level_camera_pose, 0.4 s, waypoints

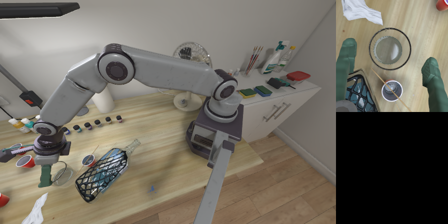R -411 415 141, -49 85 -19, -37 0 93, 100. Camera 548, 0 71 70, 100 0 0
R397604285451585481463500593100

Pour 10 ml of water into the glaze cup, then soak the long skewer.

R395612284450585481463500593100
